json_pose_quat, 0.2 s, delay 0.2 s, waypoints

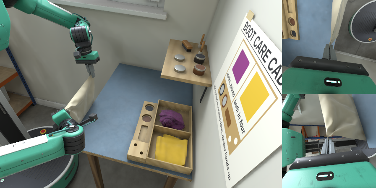R 470 -63 194, -69 66 -31, 41 -1 -91, 2. L 473 206 206, 20 -10 -97, -98 -1 -20, 2. Base. Camera 860 -443 731, -13 74 -66, 97 24 7
{"right": {"position": [0.470, -0.063, 0.194], "rotation": [0.566, -0.693, -0.420, 0.152], "gripper": 0.002}, "left": {"position": [0.473, 0.206, 0.206], "rotation": [0.037, -0.702, 0.703, -0.108], "gripper": 0.002}, "base": [0.000, 0.000, 0.000]}

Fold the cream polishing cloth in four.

{"right": {"position": [0.513, -0.063, 0.191], "rotation": [0.554, -0.697, -0.435, 0.132], "gripper": 0.000}, "left": {"position": [0.514, 0.206, 0.203], "rotation": [0.056, -0.699, 0.702, -0.125], "gripper": 0.000}}
